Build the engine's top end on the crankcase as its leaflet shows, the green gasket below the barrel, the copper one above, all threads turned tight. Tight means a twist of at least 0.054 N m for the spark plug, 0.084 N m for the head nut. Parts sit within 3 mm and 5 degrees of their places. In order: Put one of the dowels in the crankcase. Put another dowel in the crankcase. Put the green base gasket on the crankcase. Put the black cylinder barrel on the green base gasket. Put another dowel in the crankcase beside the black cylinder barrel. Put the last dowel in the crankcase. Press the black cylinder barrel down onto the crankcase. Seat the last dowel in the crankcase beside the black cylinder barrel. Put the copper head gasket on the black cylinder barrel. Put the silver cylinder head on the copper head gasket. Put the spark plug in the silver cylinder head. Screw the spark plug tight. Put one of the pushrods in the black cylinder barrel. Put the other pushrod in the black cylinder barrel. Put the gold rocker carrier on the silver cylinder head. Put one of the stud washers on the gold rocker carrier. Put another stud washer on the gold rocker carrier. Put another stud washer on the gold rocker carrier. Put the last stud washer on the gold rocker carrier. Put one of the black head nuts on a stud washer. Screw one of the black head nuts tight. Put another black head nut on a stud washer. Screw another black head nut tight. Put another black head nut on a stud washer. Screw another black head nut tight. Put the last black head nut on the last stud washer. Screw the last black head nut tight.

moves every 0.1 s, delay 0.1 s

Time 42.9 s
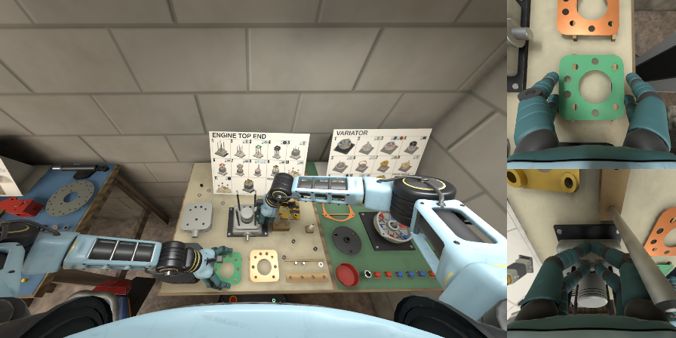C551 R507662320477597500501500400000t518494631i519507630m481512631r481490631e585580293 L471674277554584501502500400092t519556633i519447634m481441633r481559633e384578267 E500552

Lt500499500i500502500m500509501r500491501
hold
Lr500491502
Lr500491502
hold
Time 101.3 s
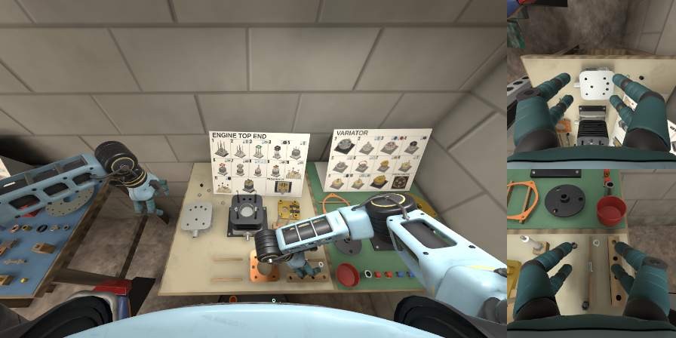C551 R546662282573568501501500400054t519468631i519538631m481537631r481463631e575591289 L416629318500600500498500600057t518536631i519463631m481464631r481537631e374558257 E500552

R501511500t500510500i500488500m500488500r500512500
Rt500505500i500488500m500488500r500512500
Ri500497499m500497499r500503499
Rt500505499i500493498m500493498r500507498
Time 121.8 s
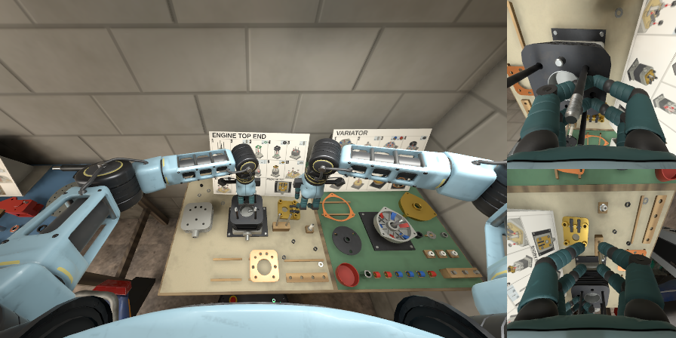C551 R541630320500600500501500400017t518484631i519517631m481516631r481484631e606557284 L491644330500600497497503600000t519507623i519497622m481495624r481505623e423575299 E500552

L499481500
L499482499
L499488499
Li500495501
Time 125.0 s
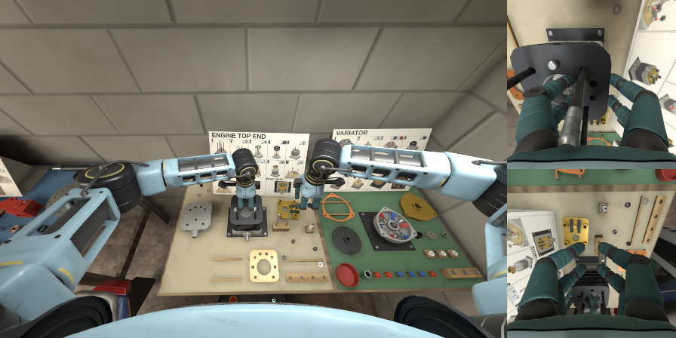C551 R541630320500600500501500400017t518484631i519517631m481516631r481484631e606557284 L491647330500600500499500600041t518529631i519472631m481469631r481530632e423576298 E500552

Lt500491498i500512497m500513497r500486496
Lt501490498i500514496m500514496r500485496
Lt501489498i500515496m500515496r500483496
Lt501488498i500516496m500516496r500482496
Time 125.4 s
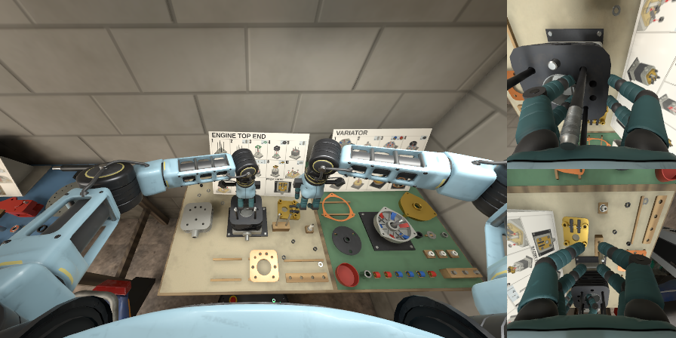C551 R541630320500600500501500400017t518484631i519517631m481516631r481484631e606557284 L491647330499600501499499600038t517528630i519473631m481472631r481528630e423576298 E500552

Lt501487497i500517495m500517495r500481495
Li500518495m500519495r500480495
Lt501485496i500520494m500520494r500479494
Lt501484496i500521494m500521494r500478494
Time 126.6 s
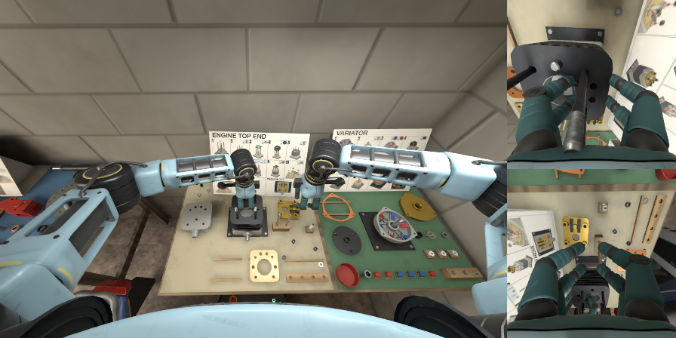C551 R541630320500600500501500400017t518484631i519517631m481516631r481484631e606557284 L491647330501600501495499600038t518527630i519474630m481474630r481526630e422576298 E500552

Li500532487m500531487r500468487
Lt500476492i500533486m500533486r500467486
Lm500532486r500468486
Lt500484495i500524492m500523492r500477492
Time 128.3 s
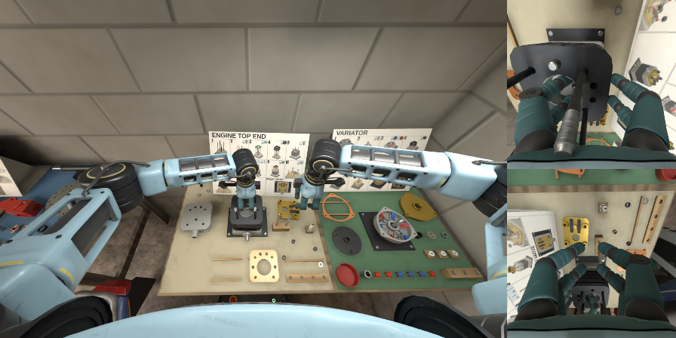C551 R541630320500600500501500400017t518484631i519517631m481516631r481484631e606557284 L491648330500600499499501600049t518533631i519467631m481467631r481532631e423576298 E500552

hold
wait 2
Lt500490500i500509500m500509500r500491500
Lt500494499i500509499m500509499r500491499
hold
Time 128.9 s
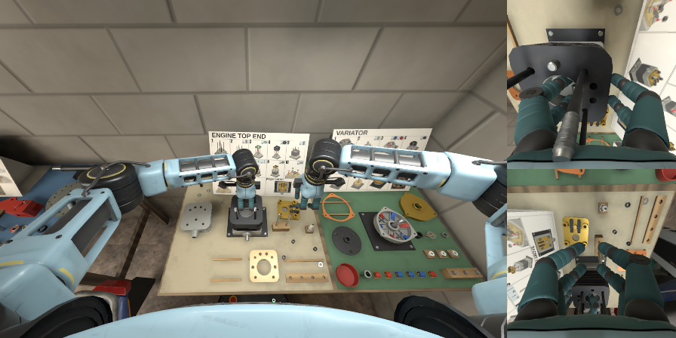C551 R541630320500600500501500400017t518484631i519517631m481516631r481484631e606557284 L491648330499600499499501600047t518531631i519468631m481468631r481532631e423576298 E500552

Lt500493498i500511498m500511498r500488498
Lt500491498i500512497m500512497r500487497
Lt500490498i500513497m500513497r500486497
Lt501490498i500513497m500514497r500486497
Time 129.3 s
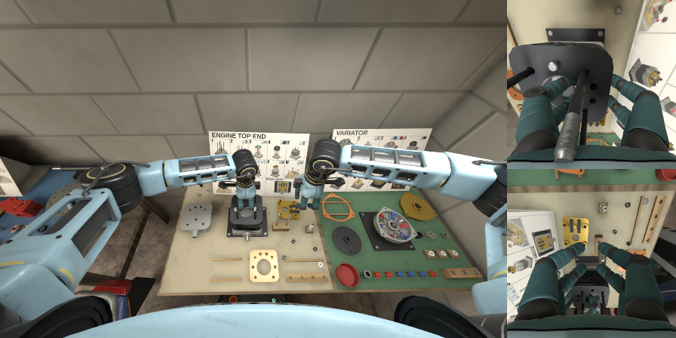C551 R541630320500600500501500400017t518484631i519517631m481516631r481484631e606557284 L491648330500600500497500600039t518528630i519473631m481473631r481527631e423576298 E500552

Lt501490498i500514496m500515496r500486496
Lt501489498i500516496m500516496r500484496
Lt500487497i500517495m500518495r500483495
L500499499498503500500i500518495m500518495r500482495
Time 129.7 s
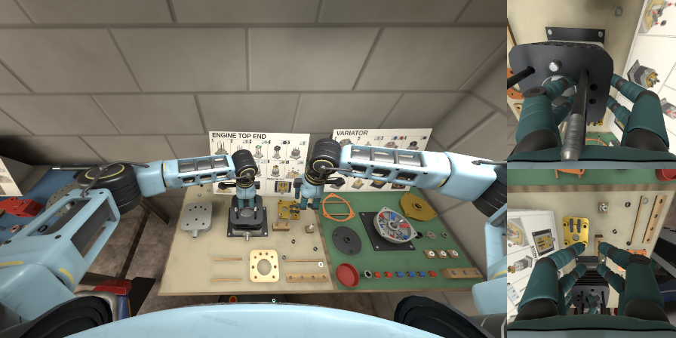C551 R541630320500600500501500400017t518484631i519517631m481516631r481484631e606557284 L491648330500600501496499600038t519528630i519474630m481473631r481526630e423577298 E500552

L500498499498502500500t500486497i500520494m500520494r500481495
L500496499497502500500t500485497i500521494m500521494r500479494
L500495499t500484496i500522493m500522493r500478493
L500495499497503501500t500483496i500523492m500524492r500477493
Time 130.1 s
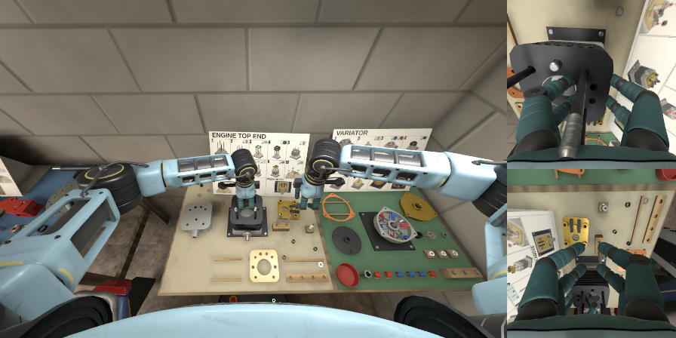C551 R541630320500600500501500400017t518484631i519517631m481516631r481484631e606557284 L491648330501600500495500600038t519528630i519474631m481473631r481526630e423576298 E500552

L500494499496504501500t500482495i500525491m500525491r500476492
L500494499t500481495i500526491m500527491r500475492
L501493499i500527490m500528490r500474491
L501494499496504501500t499480494i500529489m500529489r500472490
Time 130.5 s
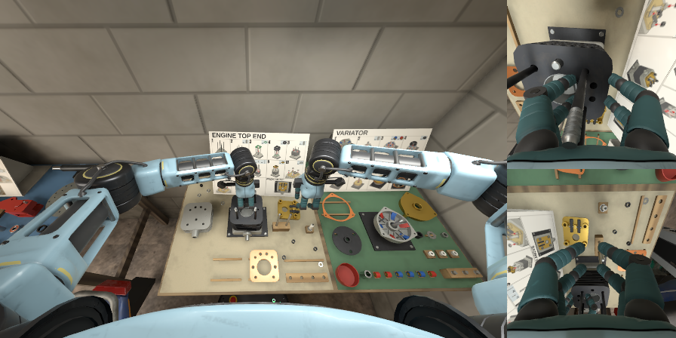C551 R541630320500600500501500400017t518484631i519517631m481516631r481484631e606557284 L490646330501600500494500600038t519528630i519474631m481473631r481525630e422576298 E500552

Lt499479494i500530488m500530488r500471489
L500500500500500500500t500483495i500526489m500528488r500475490
Lt500491497i500512495m500514493r500487494
Lt500492498m500513494r500487494
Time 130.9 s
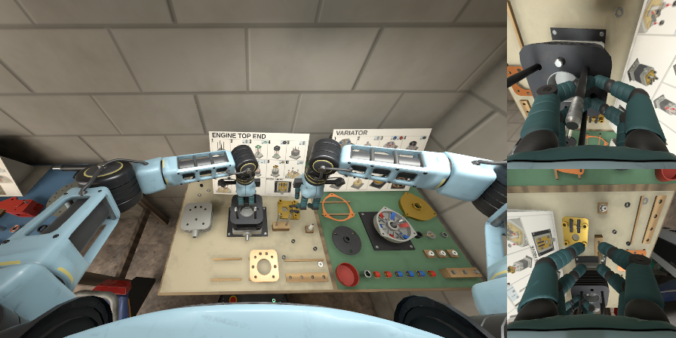C551 R541630320500600500501500400017t518484631i519517631m481516631r481484631e606557284 L491645330500600499495501600000t518509625i519499622m481495624r481504624e423575299 E500552

Lt500491497i500509496m500515493r500486493
Lt500490495i500511494m500516491r500485491
L499499498t500510504i500482508m500487506r500514506
Lt500514505i500479508m500483506r500518506
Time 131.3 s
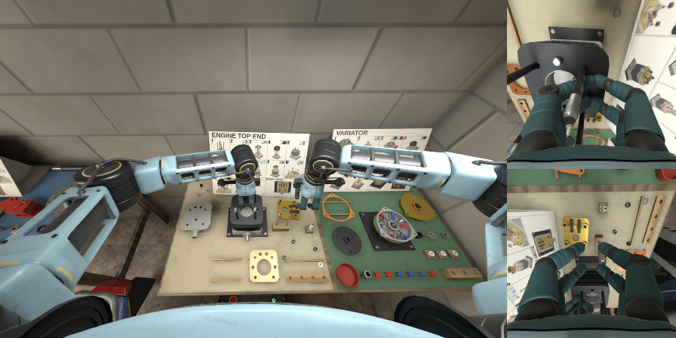C551 R541630320500600500501500400017t518484631i519517631m481516631r481484631e606557284 L491644330500600500494500600000t518509627i519499623m481494626r481505625e422575299 E500552

Lt500513504m500483505
Lm500489502
Lt500504501m500494501
Lt500506500i500493500m500493500r500506500
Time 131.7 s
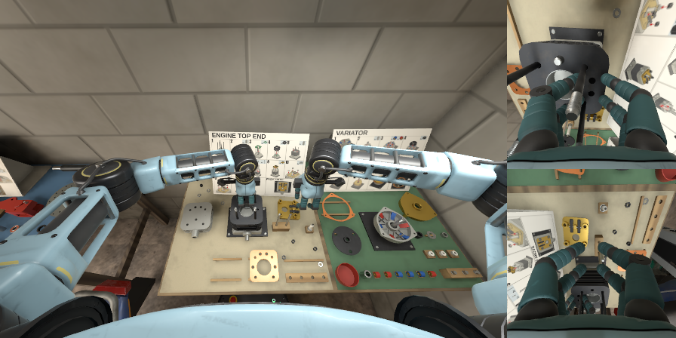C551 R541630320500600500501500400017t518484631i519517631m481516631r481484631e606557284 L491644330500600500494500600025t518521631i519480631m481480631r481521631e422575299 E500552

L499500499t500514500i500485500m500485500r500513500
Lt500512500
L500499497500502500500
L500499495500505500500i500495500m500495500
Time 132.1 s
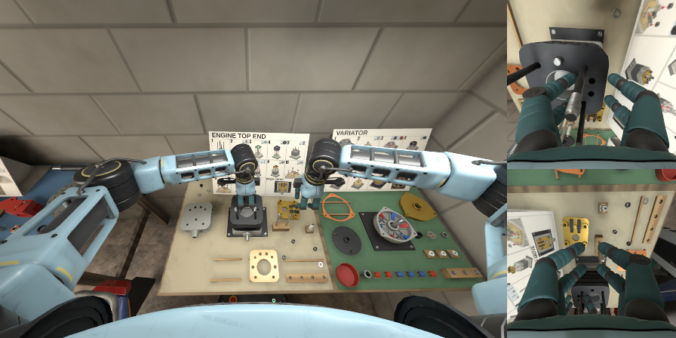C551 R541630320500600500501500400017t518484631i519517631m481516631r481484631e606557284 L491644330500600500494500600046t518533631i519470631m481470631r481530631e422575299 E500552

L500503496
L499508497
L499511498
L499511499
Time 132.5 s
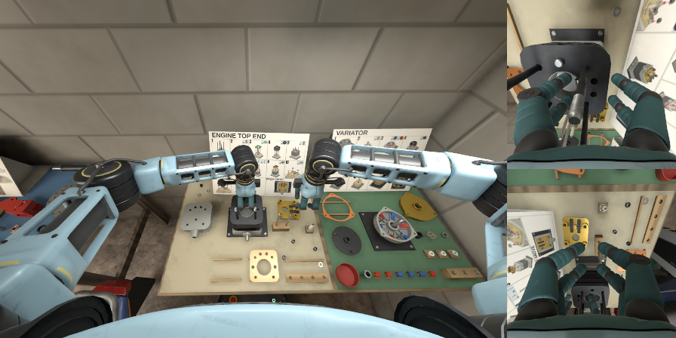C551 R541630320500600500501500400017t518484631i519517631m481516631r481484631e606557284 L491645329500600500499500600054t518535631i519465631m481465631r481534631e422575299 E500552

L499510499
L499508500501500500500t500494500i500506501m500506501r500494500
Lt500488500i500512501m500512501r500488500
Lt500488500r500488500
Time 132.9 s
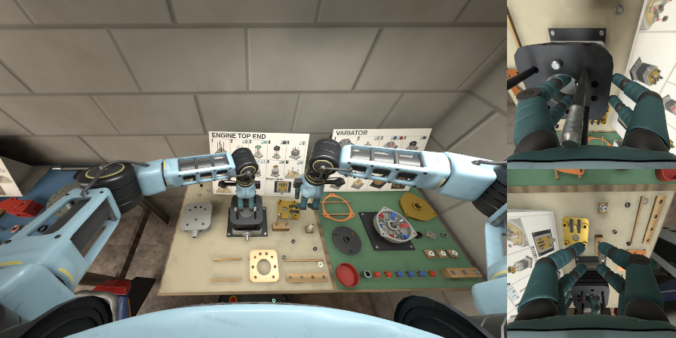C551 R541630320500600500501500400017t518484631i519517631m481516631r481484631e606557284 L491647329500600499499501600053t518534631i519465631m481465631r481534631e423576299 E500552

L499503498t500494499i500508499m500508499r500491499
Lt500481494i500527490m500527490r500471490
Lt501469486i500543477m500543477r500456477
L499500498t501467486i500544476m500544476r500455475
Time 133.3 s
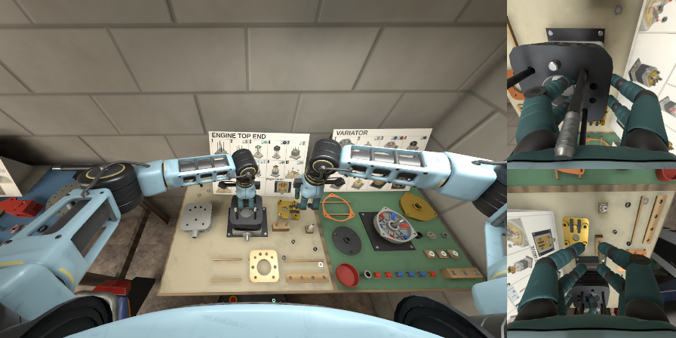C551 R541630320500600500501500400017t518484631i519517631m481516631r481484631e606557284 L491648329500600500498500600038t518528631i519473631m481473631r481527631e423576298 E500552

Li500543476m500544476r500456475
Lt500467486i500545474m500545474r500455473
hold
hold
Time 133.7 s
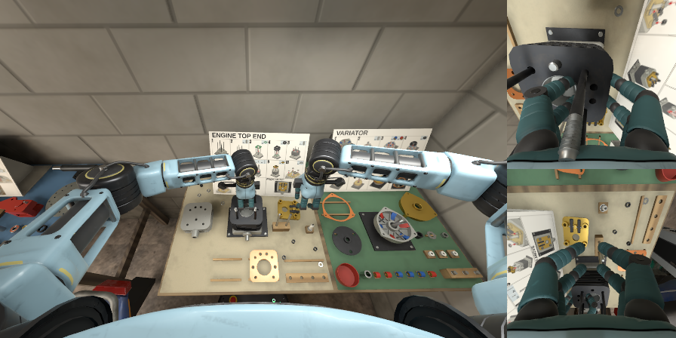C551 R541630320500600500501500400017t518484631i519517631m481516631r481484631e606557284 L491648330500600501495499600036t519527630i519475630m481475630r481525630e423576298 E500552

R500499499
hold
hold
L500501497500502501500
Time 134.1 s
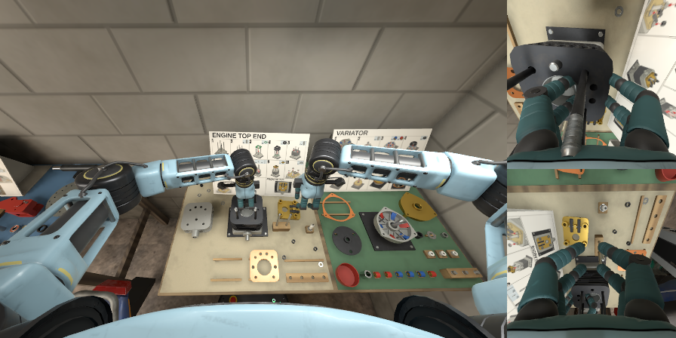C551 R541630320500600500501500400017t518484631i519517631m481516631r481484631e606557284 L491648330501600501495500600036t519527630i519474631m481475630r481525630e422577298 E500552

L499500498500501500500
L499499498499500500500i500546473
L500498498
L500498498498502501500
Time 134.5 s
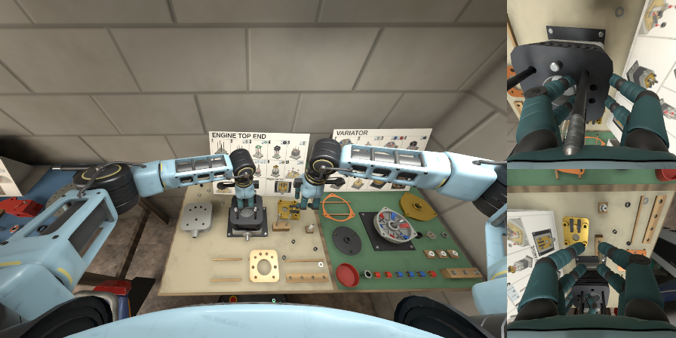C551 R541630320500600500501500400017t518484631i519517631m481516631r481484631e606557284 L490647330502600501493499600037t519527630i519474631m481475630r481524630e421576298 E500552

L500497498498502501500
L500498498498502501500
hold
hold
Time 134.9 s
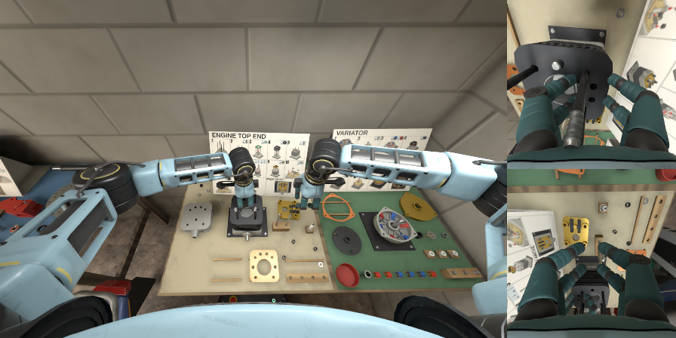C551 R541630320500600500501500400017t518484631i519517631m481516631r481484631e606557284 L490646330502600500492500600038t519528630i519474631m481476630r481524630e421576298 E500552

hold
hold
Lr500460476
Lt500518508i500482507m500484506r500524511
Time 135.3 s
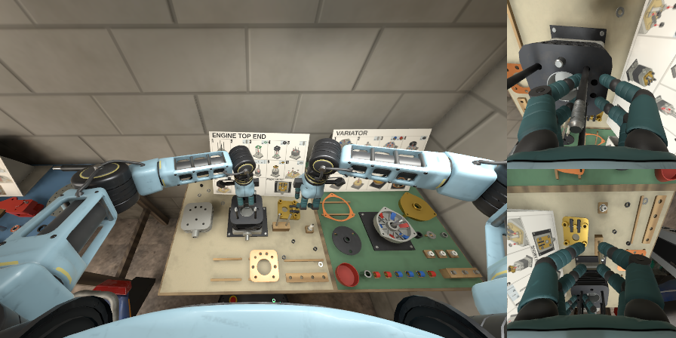C551 R541629320500600500501500400017t518484631i519517631m481516631r481484631e606557285 L490645329502600499493501600000t519506623i519494624m481492625r481500620e422576299 E500552

Lt500516508i500479510m500484508r500522513
Li500478512r500523513
Lt500510505m500489505r500513506
Li500493503r500508503
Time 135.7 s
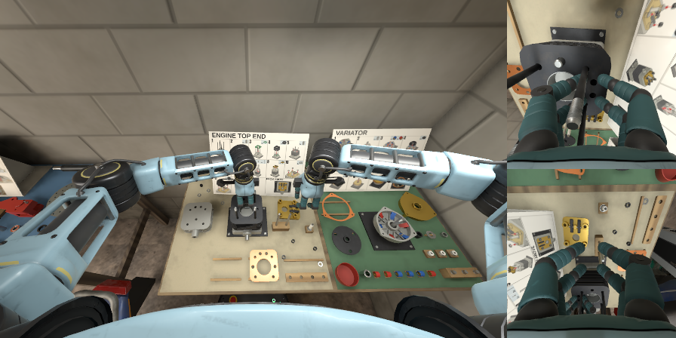C551 R541630320500600500501500400017t518484631i519517631m481516631r481484631e606557285 L490644330501600499494501600017t519517629i519484629m481483629r481515628e422575299 E500552

Lt500503502
Lm500498501
hold
Lt500499500
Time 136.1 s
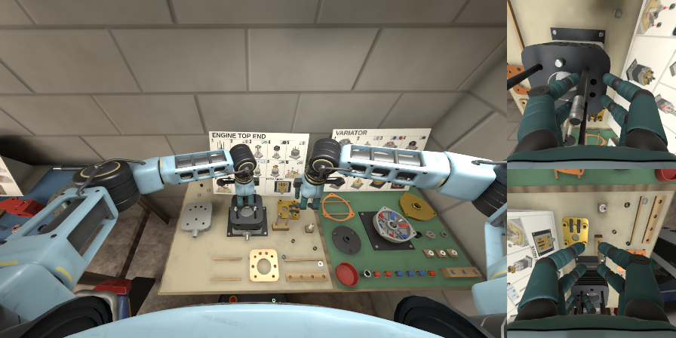C551 R541630320500600500501500400017t518484631i519517631m481516631r481484631e606557285 L490644331501600499495501600028t519523631i519478631m481478631r481522631e422575300 E500552

L499500500500500500500
Li500500501r500499500
Lm500501500
Lm500501500
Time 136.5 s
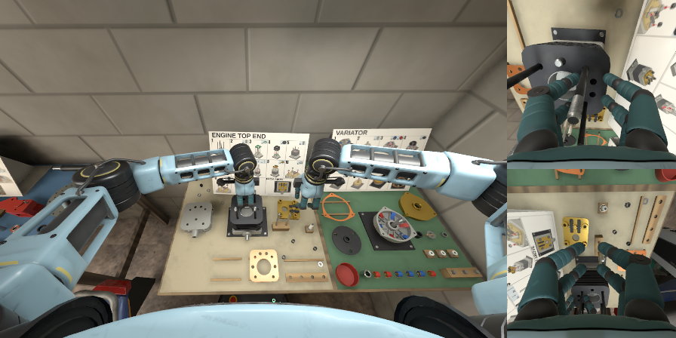C551 R541630320500600500501500400017t518484631i519517631m481516631r481484631e606557284 L490643330501600498495502600029t519523631i519478631m481477631r481523631e422575299 E500552

hold
hold
L500495499t500510500i500489500m500489500r500511500
L500490499t500513500i500486500m500487500r500513500
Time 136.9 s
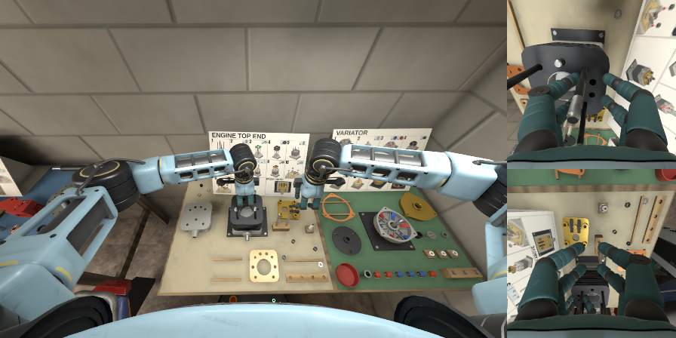C551 R541629320500600500501500400017t518484631i519517631m481516631r481484631e606557284 L490643330500600499495501600029t519523631i519478631m481478631r481522631e422575299 E500552

L501489499502502500500
L502492499502504501500t500506500i500493500
L501496498502504501500t500501500
L501499499501503501500
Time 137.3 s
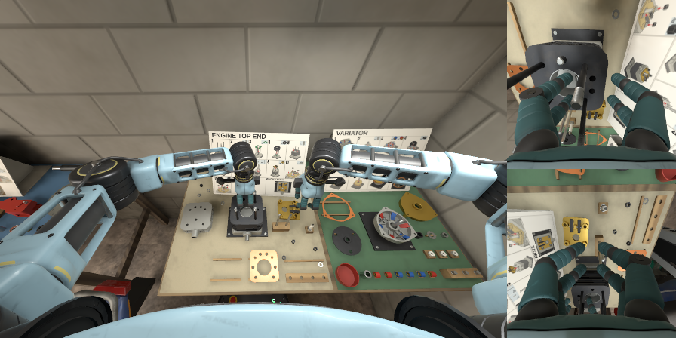C551 R541630320500600500501500400017t518484631i519517631m481516631r481484631e606557284 L490641330500600500496500600053t519535631i519465631m481466631r481534631e421574299 E500552

L500505499
L499510499
L499512499
L499511499
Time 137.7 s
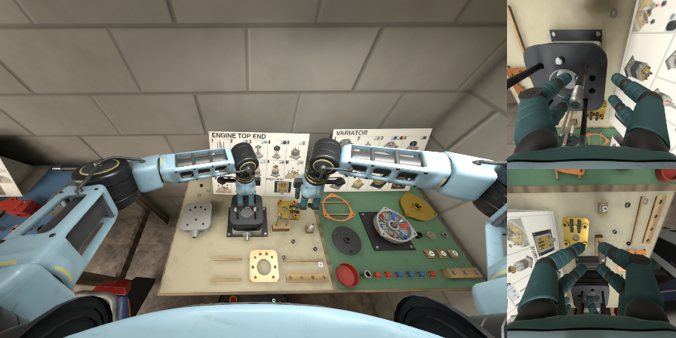C551 R541630320500600500501500400017t518484631i519517631m481516631r481484631e606557284 L491642330499600501499499600054t519535631i519465632m481465631r481535631e422574299 E500552

L499508499
L499506499
L499504499
hold
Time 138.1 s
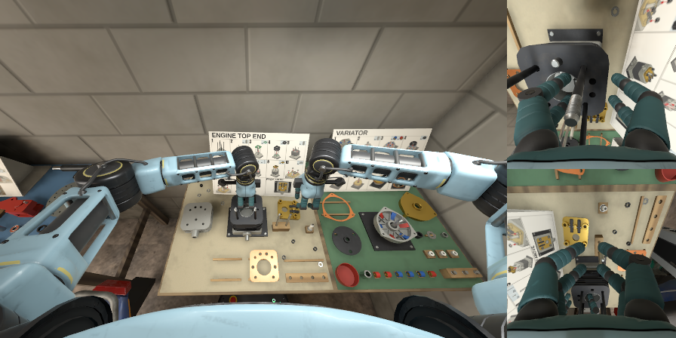C551 R541630320500600500501500400017t518484631i519517631m481516631r481484631e606557284 L491645330499600501499499600054t519535631i519464631m481465631r481535631e423575299 E500552

hold
hold
hold
hold
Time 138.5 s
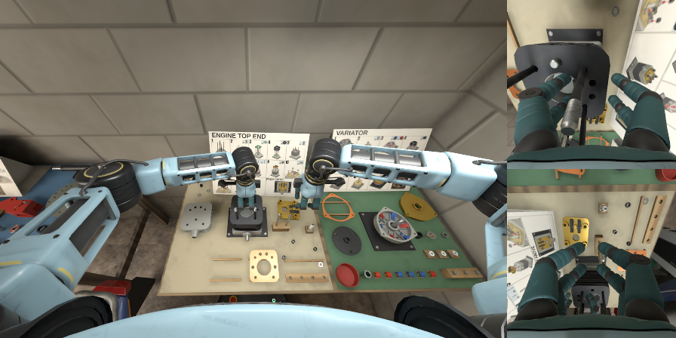C551 R541630320500600500501500400017t518484631i519517631m481516631r481484631e606557284 L491646330499600501499499600054t519535631i519464631m481465631r481535631e423575298 E500552

hold
L499497499
L499496499
hold
hold
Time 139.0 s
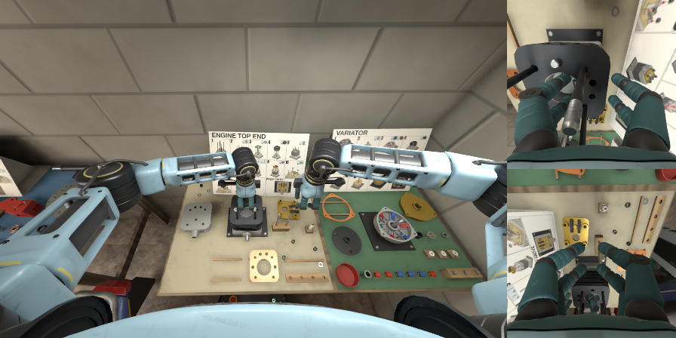C551 R541630320500600500501500400017t518484631i519517631m481516631r481484631e606557284 L491645330499600501499499600054t519535631i519464632m481465631r481535631e422575298 E500552

hold
hold
hold
hold
